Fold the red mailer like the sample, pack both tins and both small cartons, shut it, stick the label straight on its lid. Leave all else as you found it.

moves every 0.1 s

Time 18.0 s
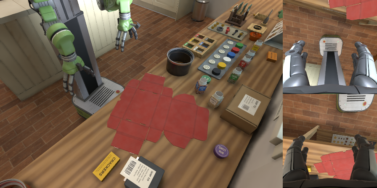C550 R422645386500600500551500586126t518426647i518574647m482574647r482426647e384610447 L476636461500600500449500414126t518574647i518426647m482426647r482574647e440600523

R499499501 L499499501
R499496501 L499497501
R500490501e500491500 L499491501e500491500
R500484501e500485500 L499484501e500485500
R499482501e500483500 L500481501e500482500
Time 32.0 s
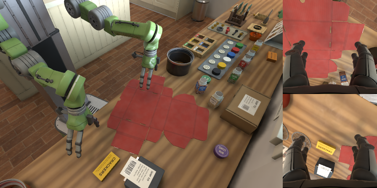C550 R442652315494597476522525594126t518426647i518574647m482574647r482426647e384608374 L508650402500600500532500595126t518574647i518426647m482426647r482574647e447593449

R502506485483487505500
R505503484481485505500
R508500485479483504500
R511498486478482504500
R515494489476480504500
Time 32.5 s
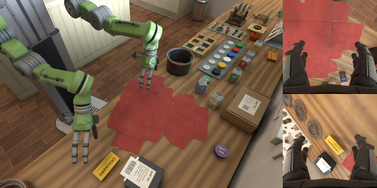C550 R446652306499582442492558581126t518426647i518574647m482574647r482426647e381613379 L508650402500600500532500595126t518574647i518426647m482426647r482574647e447593449

R521490492475478504500
R525486498474476503500
R530483505473474502500
R534480513472472502500
R537477523472470501500
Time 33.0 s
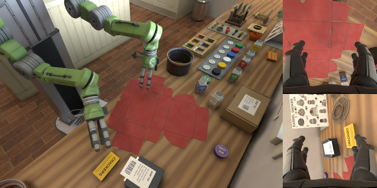C550 R462643307528548417461585535126t518426647i518574647m482574647r482426647e373619385 L508650402500600500532500595126t518574647i518426647m482426647r482574647e447593449

R539475535472468501500
R539475547472466500500
R538475556470464501500
R537471552467466504500
R538465537460470509500
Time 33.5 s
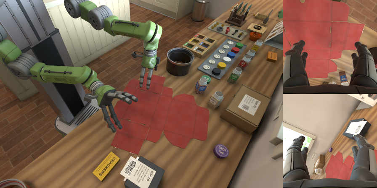C550 R484628331573508433456582462126t518426647i518574647m482574647r482426647e362622389 L508650402500600500532500595126t518574647i518426647m482426647r482574647e447593449

R539462523453475513500
R538466518448478515500
R536473519446479516500
R532482522446480516500
R527491524446481516500e519509492
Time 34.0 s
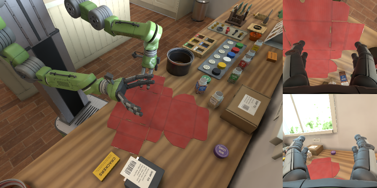C550 R503614343595486471471503404126t518426647i518574647m482574647r482426647e370625387 L508650402500600500532500595126t518574647i518426647m482426647r482574647e447593449

R522501525446481515500e519502491
R517510524446480514500e518496490
R514518522447480514500e520495488
R516522524449478514500
R518523526451475514500
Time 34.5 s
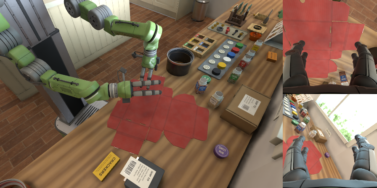C550 R513622358599504515512420441126t518426647i518574647m482574647r482426647e379624382 L508650402500600500532500595126t518574647i518426647m482426647r482574647e447593449

R516523525453473514500
R511524520455473514500
R504525512458473514500
R499527506461473516500
R495528503466475520500
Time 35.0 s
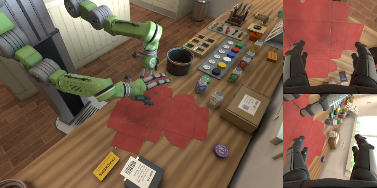C550 R516638366578549539543413523126t518426647i518574647m482574647r482426647e396617374 L508650402500600500532500595126t518574647i518426647m482426647r482574647e446593449

R492527500469478524500
R487522495472482526500
R482516491474483525500
R478512489477483522500
R475510489480483519500
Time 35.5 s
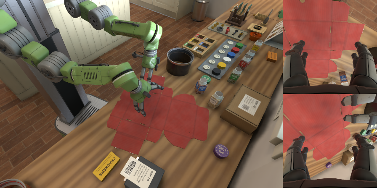C550 R507649361537589525554457572126t518426647i518574647m482574647r482426647e411607371 L508651402500600500532500595126t518574647i518426647m482426647r482574647e446593449

R474508488483484517500
R476506488485485515500
R479503488487486513500
R481500489489488512500
R484499490491490511500
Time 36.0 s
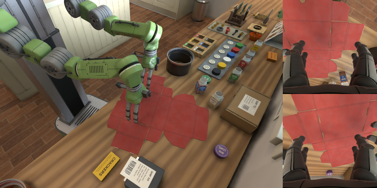C550 R495651354510599508540488591126t518426647i518574647m482574647r482426647e416602372 L508650402500600500532500595126t518574647i518426647m482426647r482574647e446593449

R487498491493492509500
R489498492494494507500
R491498494495495505500
R494498496497497503500
hold
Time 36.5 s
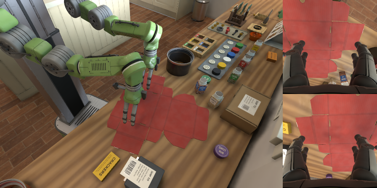C550 R491651351501600501533499595126t518426647i518574647m482574647r482426647e417600373 L508650402500600500532500595126t518574647i518426647m482426647r482574647e446593449

hold
hold
R499499501
hold
R498498501
R498498501
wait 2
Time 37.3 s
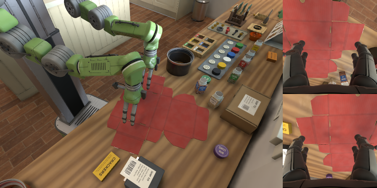C550 R491650351500600500533500595126t518426647i518574647m482574647r482426647e417600373 L508650402500600500532500595126t518574647i518426647m482426647r482574647e446593449

R499517501499499500500e500502501 L499517501e502499499
R499535502e499501501 L499535501e501511499
R498545502 L499545501
R499542501500500500500 L500542501500500499500
R499527501 L499526501
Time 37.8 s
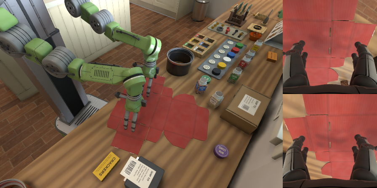C550 R491668351499600500532500595126t518426647i518574647m482574647r482426647e417602373 L508668403499600500532500595126t518574647i518426647m482426647r482574647e447598449

L499509500500500499500
L498500500
hold
R499499500
hold
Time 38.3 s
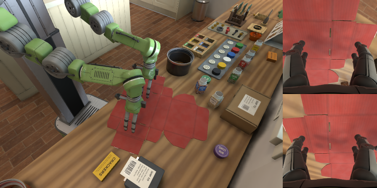C550 R491669351500600500532500595126t518426647i518574647m482574647r482426647e416603373 L508669402500600500532500595126t518574647i518426647m482426647r482574647e446599449

hold
L500499500
hold
hold
hold
R499515501 L498515500
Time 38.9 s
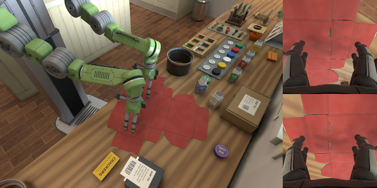C550 R491669351500600500532500595126t518426647i518574647m482574647r482426647e417603373 L508669402500600500532500595126t518574647i518426647m482426647r482574647e447599449

R499530500 L498530500
R499530500 L499530501
R500518500 L500519500
R499508501 L499508501
hold
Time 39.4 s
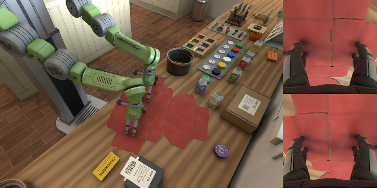C550 R491679351500600500532500595126t518426647i518574647m482574647r482426647e418604373 L509679402500600500532500595126t518574646i518426646m482426646r482575646e447602448

L498503501
R498503501
R497503502 L497503501
R489502505500503501500 L494503503500503500500
R481502508500505501500 L489503504500505500500
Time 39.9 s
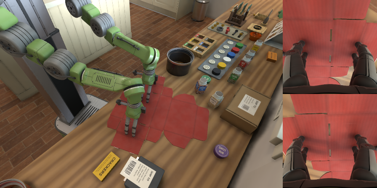C550 R490679351500600500533500594126t518426646i518574647m482574647r482426646e416605373 L508679402501600500533500594126t518575646i518426646m482426646r482575646e447602448

R475502510499506501500 L486502505501507501500
R474502510499506500500 L485502506501507501500r500498500
R474503510500506500500 L486503505500507500500t500498501r500498501
R475503510500506501500t500501500 L486503505500507500500
R475502510500507502500 L486503505501507500500
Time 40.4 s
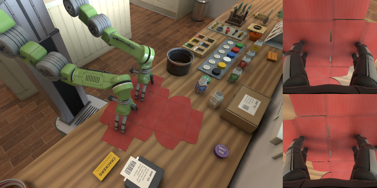C550 R479679356501600500544500590126t518425646i518575646m482575646r482426646e404612377 L502679404501600500544500590126t518575646i518425646m482426646r482575646e442605451

R477502510500506501500 L487503505501506501500i500501501
R484503507500504501500t500501501 L491503504501504501500r500498501
hold
R497502501i500499501m500499501 Lm500501501
Li500502501
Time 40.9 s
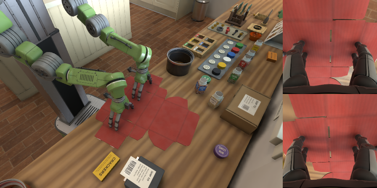C550 R473679358500600500549500587126t518426647i518575646m482575646r482426646e398614379 L499679405500600500549500587126t518574647i518425647m482425646r482574647e439605453

R498500501t501501500m500498501r500501501 L498501502i500502500
R498491501i500498500 L498491502500501500500
R498482501r500501500 L498482501i500502500m500502500
R499483500t500499500 L499483500m500501500
Ri500501500m500500499 L498492501t500501500i500499500r500501500
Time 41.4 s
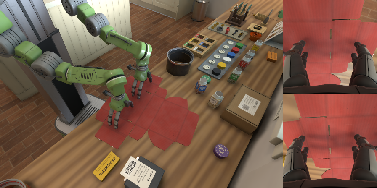C550 R472674358500600500549500587126t519427647i518572647m482573647r482427647e398612379 L499674405501600500549500587126t518573647i518427647m482427647r482573647e439604453

R499498500r500499500 Lt500501499m500499499r500501499
Ri500501500r500499500
Rm500501500
Lm500499500
hold
